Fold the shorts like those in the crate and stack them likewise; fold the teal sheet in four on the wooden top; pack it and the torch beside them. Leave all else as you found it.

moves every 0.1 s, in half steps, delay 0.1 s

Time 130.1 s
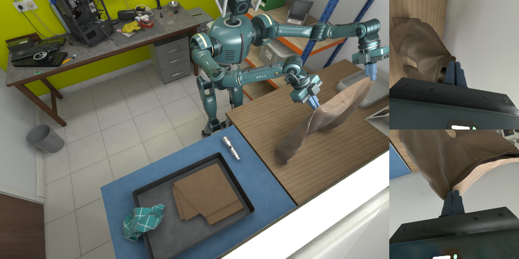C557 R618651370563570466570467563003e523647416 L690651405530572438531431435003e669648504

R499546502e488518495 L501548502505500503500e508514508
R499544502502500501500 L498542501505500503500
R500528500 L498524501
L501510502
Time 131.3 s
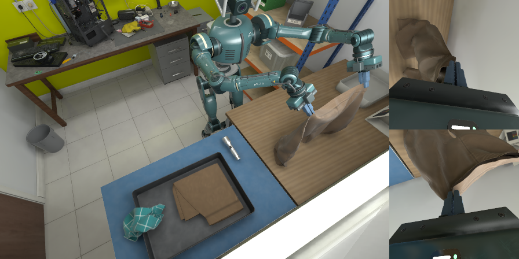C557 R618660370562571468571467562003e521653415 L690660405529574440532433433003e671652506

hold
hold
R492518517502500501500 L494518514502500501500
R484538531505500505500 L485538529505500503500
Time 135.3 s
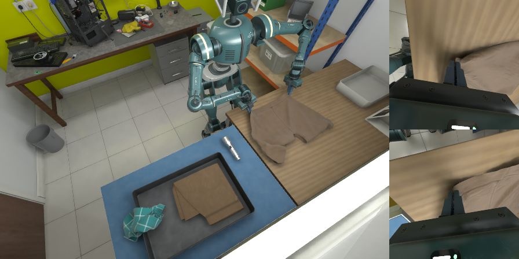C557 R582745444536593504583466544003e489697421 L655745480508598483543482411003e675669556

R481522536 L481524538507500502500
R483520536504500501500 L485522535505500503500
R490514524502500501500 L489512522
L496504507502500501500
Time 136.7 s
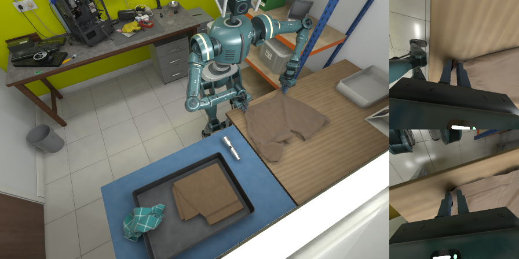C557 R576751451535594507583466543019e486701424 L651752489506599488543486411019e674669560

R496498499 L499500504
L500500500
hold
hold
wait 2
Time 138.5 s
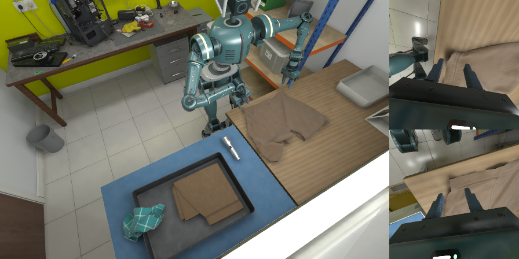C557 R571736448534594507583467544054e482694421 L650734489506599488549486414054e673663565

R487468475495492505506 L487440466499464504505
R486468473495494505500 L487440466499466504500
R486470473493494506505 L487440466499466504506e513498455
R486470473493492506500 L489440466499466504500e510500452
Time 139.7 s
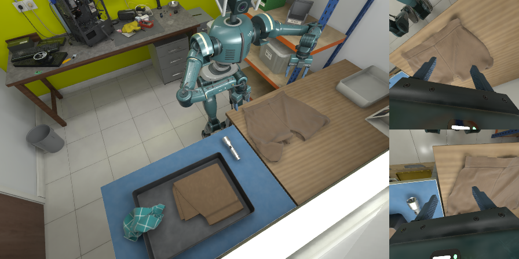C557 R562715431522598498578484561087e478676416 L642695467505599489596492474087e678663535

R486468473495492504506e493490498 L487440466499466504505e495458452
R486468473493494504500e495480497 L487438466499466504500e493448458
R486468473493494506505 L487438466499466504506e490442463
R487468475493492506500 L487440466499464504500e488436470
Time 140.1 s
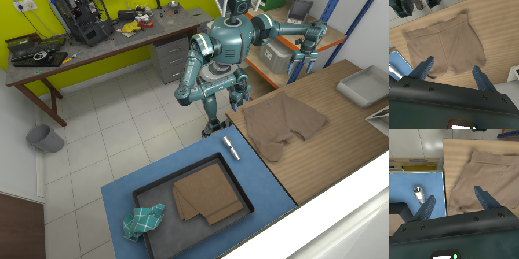C557 R559708425519598494575490565098e477673415 L639681460505599490600495499098e677655525

R486470473493492506506 L489440466499464504505e484436471
R486468473493494506500 L489438466499466504500e480436474
R486468473495494505505 L487440466499466504506e477436477
R486468473495492504500 L487440466497466503500e472432481
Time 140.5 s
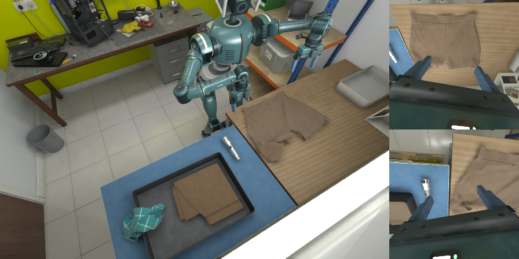C557 R556701420515598491572496570109e476668414 L637668453505600491597498526109e673641518

R487470475495492504500 L487444468497468503500e472440481
R492482486497496503500 L493464481499480502500
L498488494
hold
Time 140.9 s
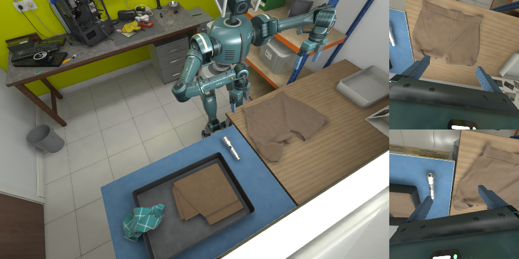C557 R554696415513599489569500573110e475665414 L635659447505599491590500544110e668630514

R500500500
hold
B502500500
B504500500
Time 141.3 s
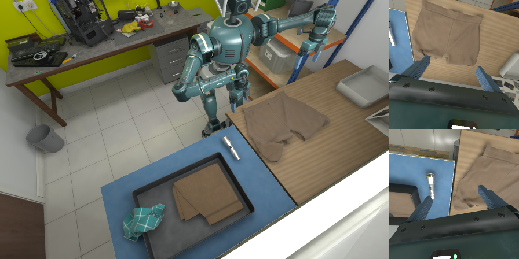C557 R554696415513599488569500573110e475665414 L635659448505599491590500543110e668630514

B504500500
hold
hold
hold
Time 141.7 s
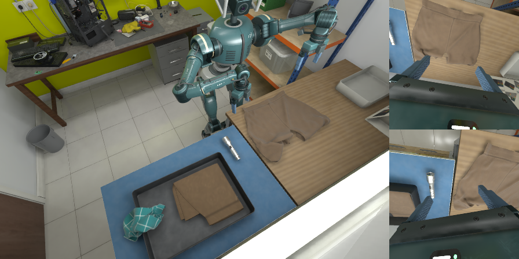C557 R555696414513599489569500573110e475665413 L636659446505599491590500543110e669630513

hold
hold
hold
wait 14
L510528475
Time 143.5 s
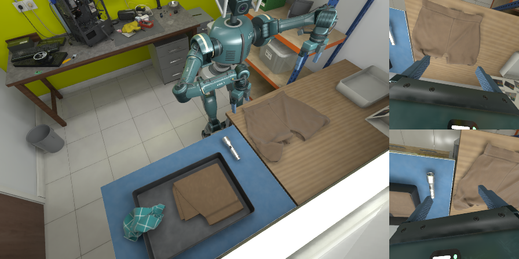C557 R554696414513599488569500573110e475665413 L636659446505599491590500543110e669630513

L519558447498500501496
L524572435
L524572437498500499500
L524570437
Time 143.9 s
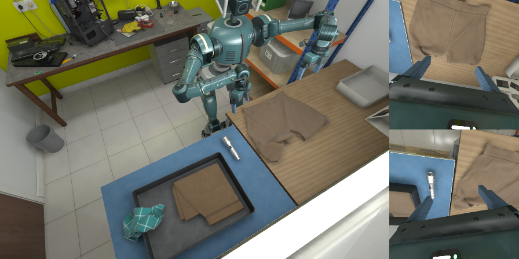C557 R555696414513599488569500573110e475665413 L640671436504599490590500543106e669634508

L522568438498500499497
L524570435e488524464
L524570435e486526464
L522568438498500499500e483528461
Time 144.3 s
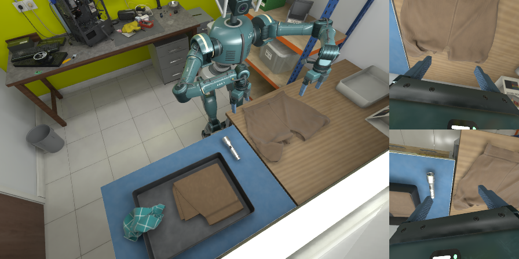C557 R554696414513599488569500573110e475665413 L645686423505599489590500543103e667640500

L522570438498500499496e481530460
L524568437
L522564442498500499500
L513542463
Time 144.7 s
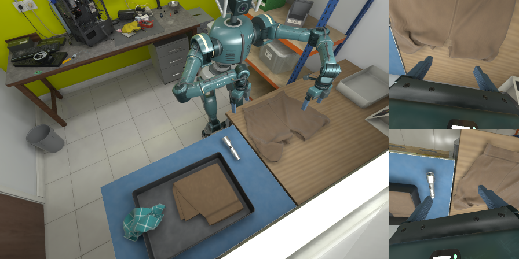C557 R554696414513599488569500573110e475664413 L650701410506599489590500543099e662647491

L505514486
hold
L500498500498500501500
hold
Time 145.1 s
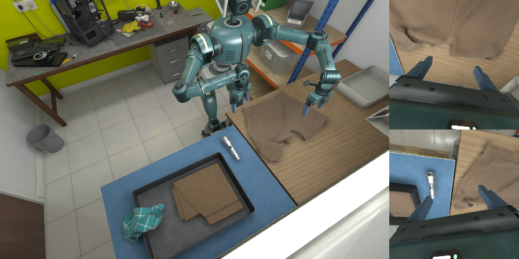C557 R554696414513599488569500573110e475664413 L651704407506599488590500543099e660650488

hold
L500498500
R500498500e502504499 Le498502501
Re504510499 Le498506501
Re506514498 Le498512501
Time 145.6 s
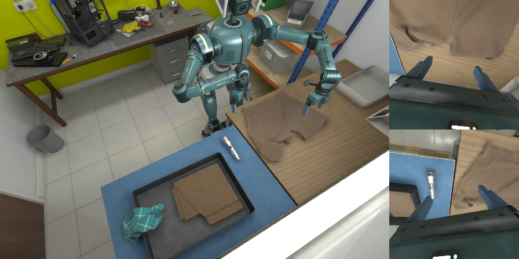C557 R554696414513599488569500573110e475665413 L651704407506599487590500543099e660650488

Re506514498 L498496501e498514499
Re508516498 Le496518499
Re508518498 Le496520499
Re510520497 Le496522499
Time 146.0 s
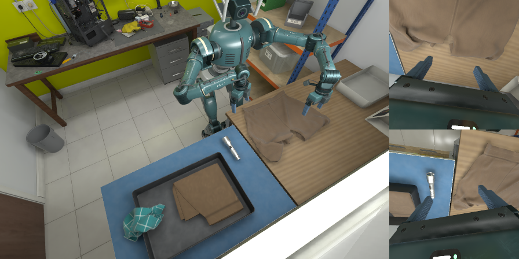C557 R554696414513599489569500573110e477668413 L651704407506599487590500543099e660653488

Re510518497 Le493520498
Re510520497 Le493522498
R499500498e510520497 Le493522498
Re510518497 Le493522498
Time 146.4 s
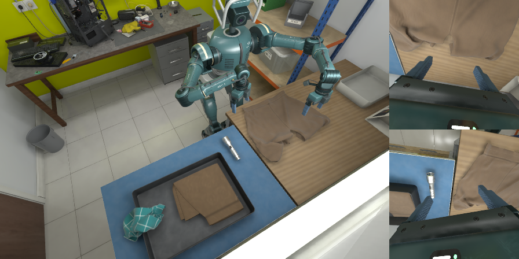C557 R554696414513599489569500573110e478672412 L651704407506599487590500543099e658658488

Re510518499 Le493520498
Re510518499 L501502502e491520498
Re510520499 Le491522496
Re510518499 Le491520496
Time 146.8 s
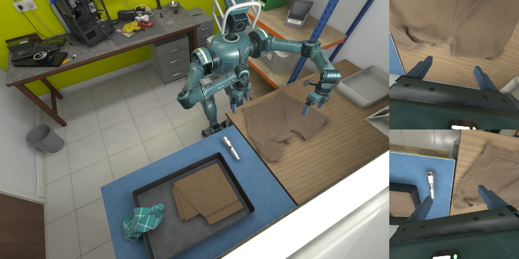C557 R554696414513599489569500573110e480676412 L651704407506599487590500543099e657662487

R502500499e508512500 Le493516496
R502502499e504508501 L500500500e495510497
Re502506499 L500502500e498506499
hold
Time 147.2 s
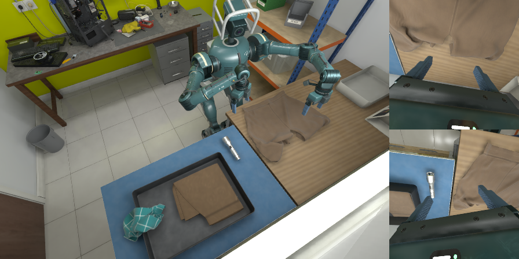C557 R555696414513599489569499573110e482679412 L651704407506599487590500543099e655666487

hold
L486530481496502499489
L470560460491504496479
L462574452488504495500
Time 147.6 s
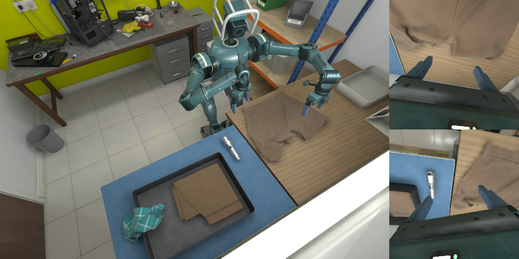C557 R555696414513599489569500573110e482680412 L650706405506599486590500543098e655667486

L465568454488504495479
L467566455488504495500
L465568454488504495486
L465570454486504495500e481530476
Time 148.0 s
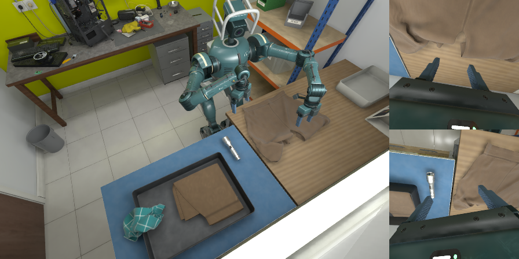C557 R555696414513599489569500573110e482680412 L642721395509597478592500540068e652674481

L466570453486502495488e477528475
L465568454488502495500
L467562457488504495500
L478540473
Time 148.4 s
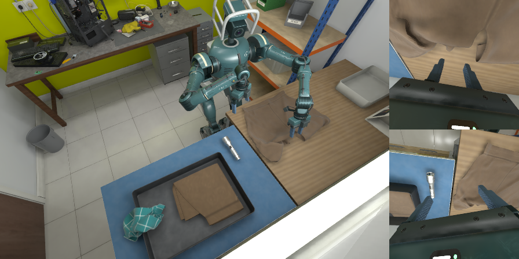C557 R555696414513599489569500573110e482680412 L634736385512594469593500537047e647681475

R500500500 L493514491
hold
hold
hold
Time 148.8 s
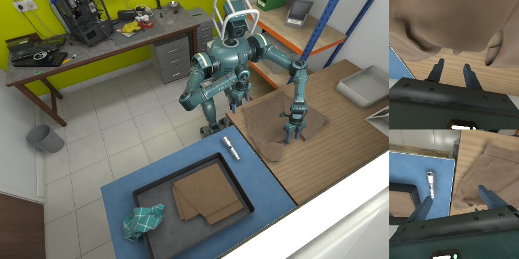C557 R555696414513599489569500573110e482680412 L632741382513593466593500536047e645684473

hold
L501512502
L499524504
L500530506
L499528504
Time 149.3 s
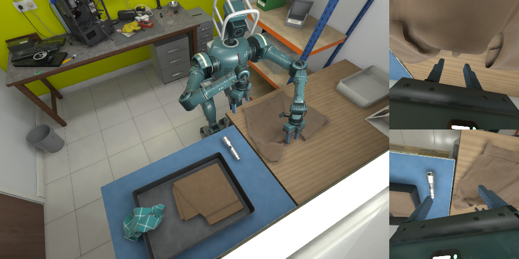C557 R554696414513599489569499573110e482680412 L632743382513593466593500536047e645685473

L499528504
L500530506
L500528506
L499526504
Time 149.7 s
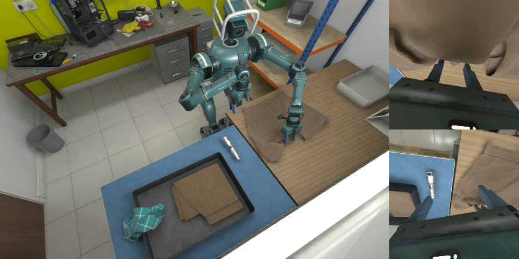C557 R554696414513599489569499573110e482680412 L631750384513593466593500536047e646689474

L501516502
L501506502
hold
hold
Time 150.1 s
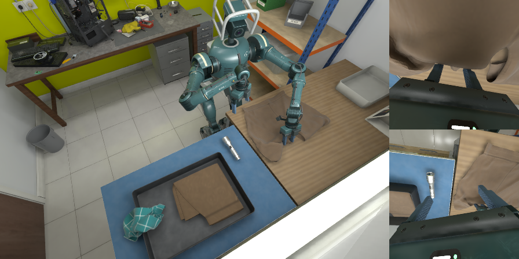C557 R555696414513599489569499573110e482680412 L631753384513593466593500536047e646690474

L500500500499500498481
hold
hold
hold
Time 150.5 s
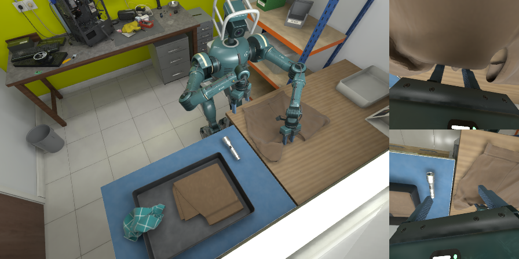C557 R554696414513599489569499573110e482680412 L631753384514593465593500536036e646690474

hold
hold
L500500500500500500490
L500500500500500500490
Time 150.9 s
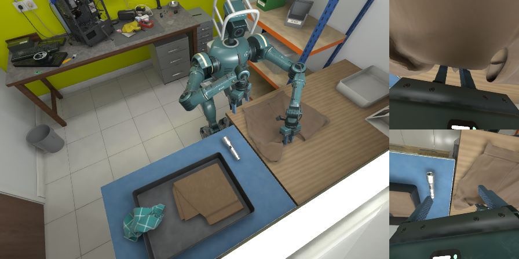C557 R555696414513599489569499573110e482680412 L631753384514593465593500536027e646690474

L500500500500500500490
hold
hold
hold
L500500500500500500494
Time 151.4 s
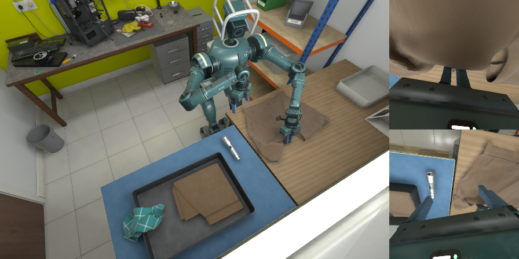C557 R555696414513599489569499573110e482680412 L631753384514593465593500536012e646690474

L500500500500500500494
hold
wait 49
L508494490496500499500
L514486482491500496500e502490501
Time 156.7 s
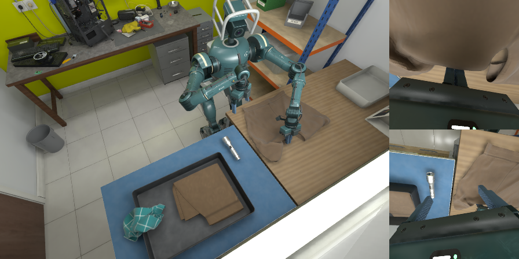C557 R555696414513599489569499573110e482680412 L631753384514593465593500536004e646690474

L517482479488500495500e502490501
L517482479488500495500e503494503
L519482478487500497500e504496501
L519484478486500495500e502494499
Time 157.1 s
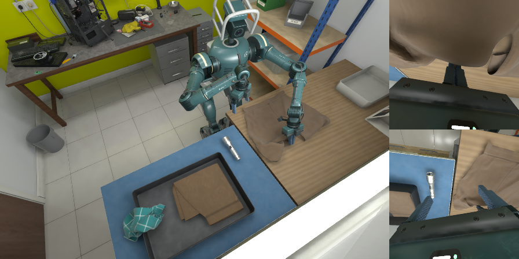C557 R554696414513599489569499573110e482680412 L634750380516589458593500536004e647689474

L519492478488498495500
L521500478489500497500
L523502479489500497500
L526504480488500495500
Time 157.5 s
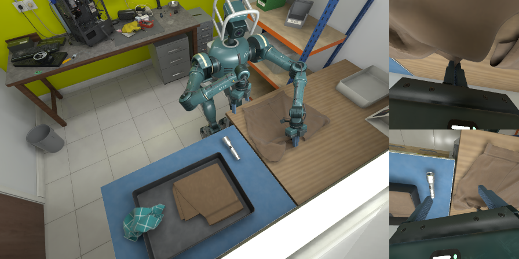C557 R554696414513599489569499573110e482680412 L639748375519585451593500536004e647689475

L523504479488500495500
L525504479489500497500
L525504479489500497500
L524502481490498494500
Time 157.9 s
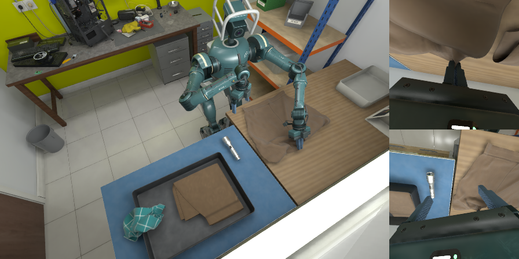C557 R554696414513599489569499573110e482680412 L644749371521580444593500536004e647691475

L513500488
L505500495498500499500
hold
hold
